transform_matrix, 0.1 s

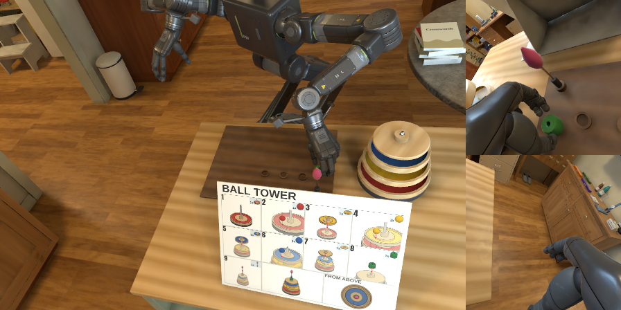R 502 38 262, 0 0 -100, 100 0 0, 96, tips 15 -12 123, 21 106 124, 4 106 125, -13 107 122, -28 104 102. L 396 586 45, 0 0 -100, -34 -94 0, 37, tips 15 -21 124, 23 -73 126, 6 -73 125, -10 -40 66, -22 -39 60. Base. Camera 933 1018 885, -34 -60 -73, -74 65 -19
right matrix: 0.000 1.000 -0.002 0.502 1.000 0.000 -0.002 0.038 -0.002 -0.002 -1.000 0.262; gripper: 0.096; thumb: 0.015 -0.012 0.123; index: 0.021 0.106 0.124; middle: 0.004 0.106 0.125; ring: -0.013 0.107 0.122; little: -0.028 0.104 0.102
left matrix: 0.941 -0.337 0.003 0.396 -0.337 -0.941 -0.002 0.586 0.004 0.001 -1.000 0.045; gripper: 0.037; thumb: 0.015 -0.021 0.124; index: 0.023 -0.073 0.126; middle: 0.006 -0.073 0.125; ring: -0.010 -0.040 0.066; little: -0.022 -0.039 0.060
base: 0.000 0.000 0.000

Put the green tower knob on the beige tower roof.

left matrix: 0.941 -0.337 -0.003 0.396 -0.337 -0.941 0.001 0.586 -0.004 0.000 -1.000 0.033; gripper: 0.027; thumb: 0.015 -0.026 0.124; index: 0.023 -0.067 0.126; middle: 0.006 -0.068 0.125; little: -0.021 -0.039 0.060
